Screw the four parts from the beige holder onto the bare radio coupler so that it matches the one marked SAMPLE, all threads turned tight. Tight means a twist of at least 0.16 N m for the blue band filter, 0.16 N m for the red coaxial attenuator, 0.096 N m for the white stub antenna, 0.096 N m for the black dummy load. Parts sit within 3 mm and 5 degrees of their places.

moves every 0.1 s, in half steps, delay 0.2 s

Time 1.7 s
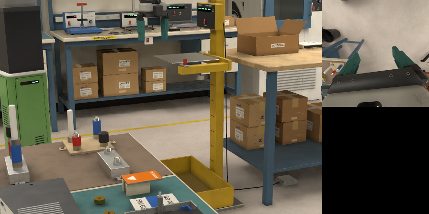C515 R493558719500600500581500559094e477509800

hold
B502498500
B507493500
R499500498 B514487500
B521480500
B527475500
B531471500
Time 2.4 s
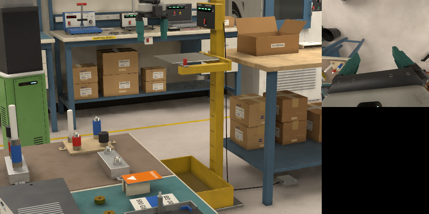C515 R492558709500600500581500559094e476509792

B535467500
B537465500
B537465500
B536466500
B533468500
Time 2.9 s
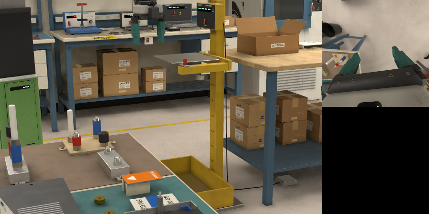C515 R489558683500600500581500559094e473509766

B529472499
B524478499
B518484500
B511490500
hold
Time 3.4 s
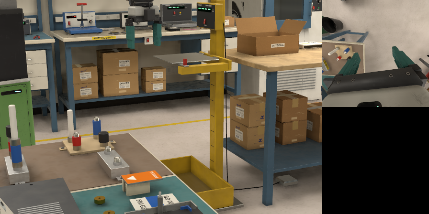C515 R487558666500600500581500559094e470509746

hold
hold
hold
hold
hold
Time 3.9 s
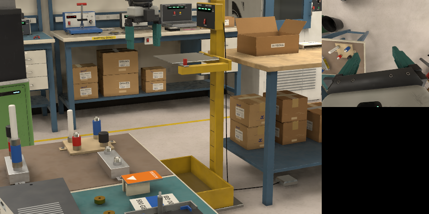C515 R486558664500600500581500559094e470509745

R487512485500484500460
R472526466500468500460
R454544444500460500460
R443554432500458500500
R436558425500460500461e518546431
R436558425500460500500e516546428
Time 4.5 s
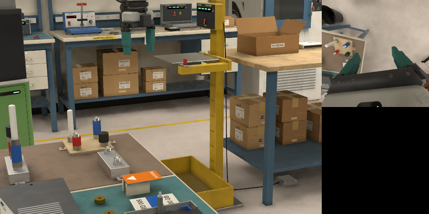C515 R479565656500600500565500576082e473516736

R437560424500460500500e511550424
R437560424500460500500e504556422
R436558425500460500500e498556421
R437558427497460500500e492554422
R445556436497460500500
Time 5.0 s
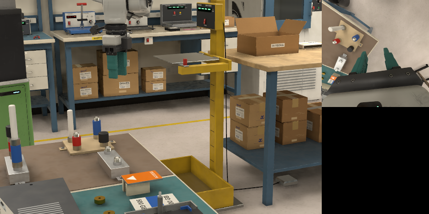C515 R463581637500600501534499594048e475530715

R455554446500460500500
R468550461500460500500
R478544476500462500500
R490532490500476500500
R496524498
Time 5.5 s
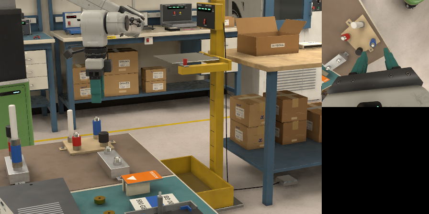C515 R451595622500600500498500600048e470542702

R500514500
R500508500497500500500
hold
R500502500500500500500
R500500500
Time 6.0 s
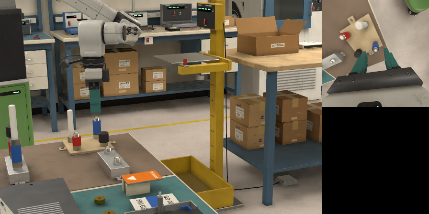C515 R450600622500600500490500600048e468545702

hold
hold
hold
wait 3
R500524500
R500550500e490514502
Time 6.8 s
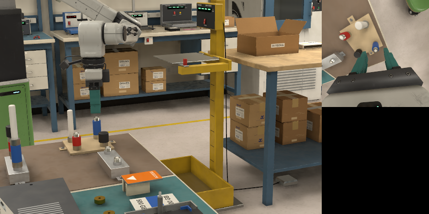C515 R450600622500600500490500600048e468545702

R500562500e488518504
R500558500
R500548500
R498534501500500500460
R500520500500500500460
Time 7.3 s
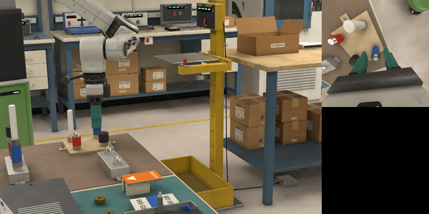C515 R450615622500600500490500600048e465550703

R500512500500500500460
hold
R500500500500500500460
R500498500500500500467
hold
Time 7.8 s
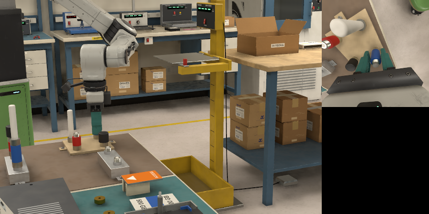C515 R450617622500600500490500600025e464551703

hold
hold
R500484500
R500466497499498498500
R504446485500484500500e512484486
R509436467500468500500e511484468
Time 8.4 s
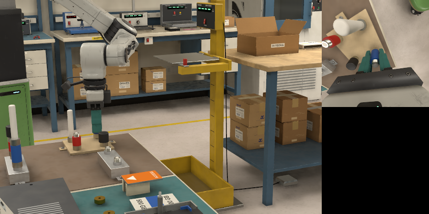C515 R450614621500600500490500599024e465550703

R518444439500460500500e510486442
R526458416500460500500e506486418
R531470401500460500500e502484406
R531476398499460498500e497480405
R531480398499460498500e491476404
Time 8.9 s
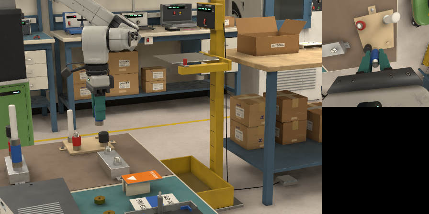C515 R456601604500600501458499591024e467546686

R533480397499460498500e488470403
R534482395497460500500e485464401
R533482394497460500500e477460401
R534480395499460498500e469452397
R534482398498460497500e462448393
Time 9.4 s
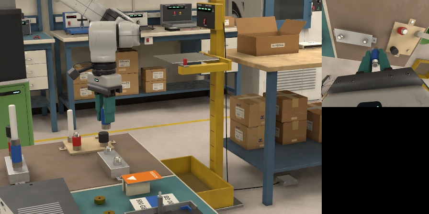C515 R464596577499600501428499569024e463537659

R531486405498460497500
R529492416498460497500
R521506436499460498500
R516516457499462498500
R510522479499476498500
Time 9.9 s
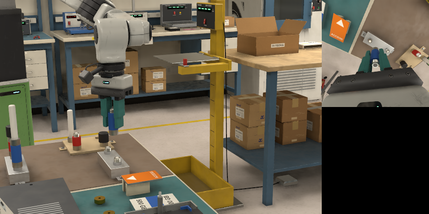C515 R470594554499600500408499539024e449523632

R506520491
R504516499
R503510500
R504506502500500497500
hold
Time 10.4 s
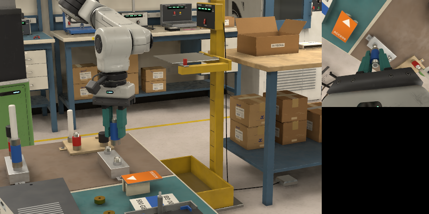C515 R471599551500600500404500529024e441519625

R500498500
hold
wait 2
Re507510510
hold
Re504516509
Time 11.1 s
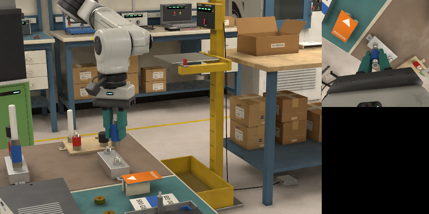C515 R471599551501600500404500529024e441519625

hold
Re500518507
hold
Re498518504
hold
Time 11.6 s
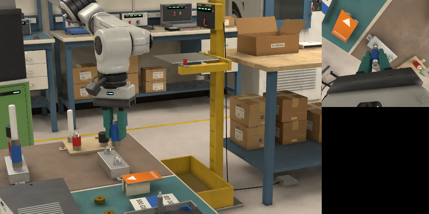C515 R472599551500600500404500529024e442523627

Re492522506
Re490522502
Re487522502
Re487518499
Re484518499
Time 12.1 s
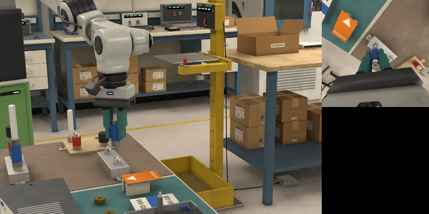C515 R472599551500600500404500529024e440528628

Re483518497
Re482516495
Re479514495
Re478512493
Re477510492
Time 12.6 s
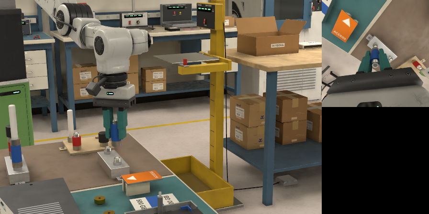C515 R472600551500600500404500529024e435533627

Re476508490
Re475506488
Re474504487
R500498500e474500487
Re474498487
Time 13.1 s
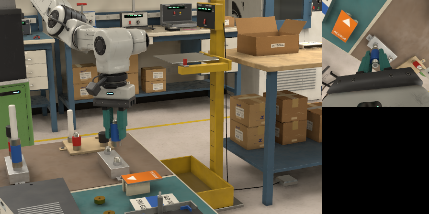C515 R472600551500600500404500529024e429535625

Re474496484
Re474492484
R500508500
R500526503
R502534503
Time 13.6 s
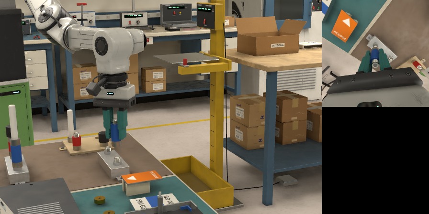C515 R472600551501600500404500529024e424533621

R501532502
R500524500
R500518500
R500512500
R500510500e504494499
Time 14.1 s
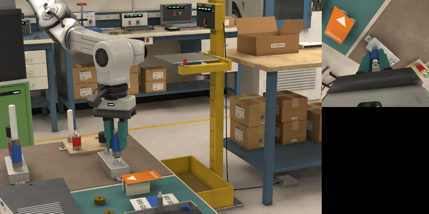C515 R472607551501600500404500529024e428533623

R500508500e503494498
hold
hold
R500504500500508500500
R500504500500546500500
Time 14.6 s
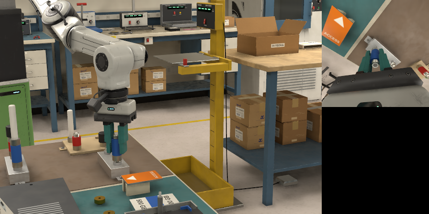C515 R472609551500600500404500529024e429532623

R500504500500588500500
R500504500500608500500
R500504500500614500500
R500504500500614500500
R500504500500614500500
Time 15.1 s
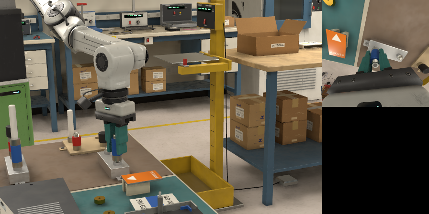C515 R472609551500600500447500585024e431531624

R500504500500614500500e513492505
R500504500500616500500
R500502500500616500500e508494501
R500502500500614500500e503500500
R500502500500614500500e499502498
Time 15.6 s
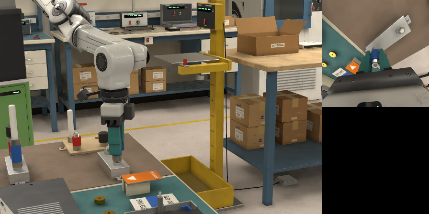C515 R472609551500600500536500593024e435529625

R500502500500616500500e496502498
R500502500500616500500
R500500500500614500500e500498500
R500500500500614500500e498502501
R500500500500614500500e498502501
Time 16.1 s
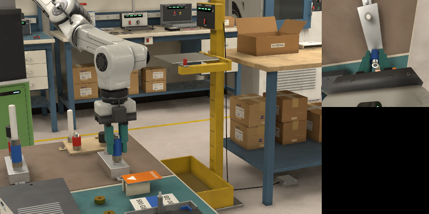C515 R472609551500600500599500517024e435529625

R500500500500616500500
R500500500500614500500e500498503
R500500500500614500500e491504501
R500498500500614500500e494504502
R500498500500616500500
